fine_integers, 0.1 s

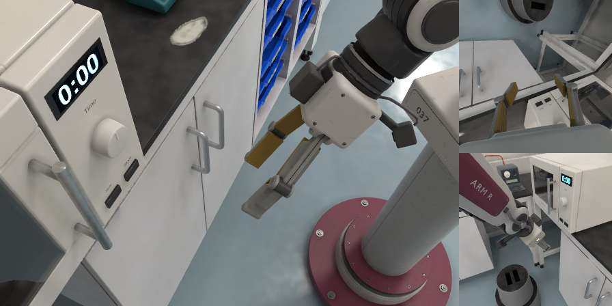R 527 46 983, 63 5 -78, 38 85 36, 91. Camera 659 296 1472, -19 -51 -84, -94 34 1
52712,4558,98314,6487,24014,2990,9066

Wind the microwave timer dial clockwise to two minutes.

54789,4725,99621,7821,21974,3172,8280
